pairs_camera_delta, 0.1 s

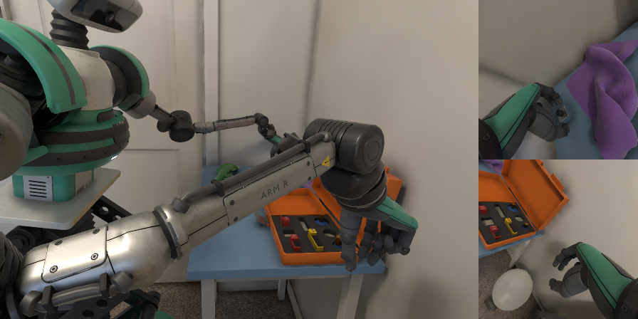R 185 151 404, -3 95 31, 86 -13 49, 24, tips 15 27 124, 24 66 125, 7 66 125, -10 41 66, -22 39 60. L 184 14 1189, -5 90 43, -98 3 -18, 45, tips 15 -17 125, 24 -77 126, 7 -76 126, -10 -40 66, -22 -40 59. Base. Camera 1175, 3 -95 -31

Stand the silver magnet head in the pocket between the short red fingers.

R: position x=+0 y=+0 z=+0 thumb thumb_x=+0 thumb_y=+0 thumb_z=+0 middle middle_x=+0 middle_y=+0 middle_z=+0 ring ring_x=+0 ring_y=+0 ring_z=+0 little little_x=+0 little_y=+0 little_z=+0 | L: position x=+0 y=+7 z=+2 rotation rx=+0.0 ry=+0.0 rz=-0.1 grip=-1 thumb thumb_x=+0 thumb_y=+0 thumb_z=+0 index index_x=+0 index_y=+0 index_z=+0 middle middle_x=+0 middle_y=+0 middle_z=+0 ring ring_x=+0 ring_y=+0 ring_z=+0 little little_x=+0 little_y=+0 little_z=+0 | base forward=+0 left=+0 turn_left=+0.0
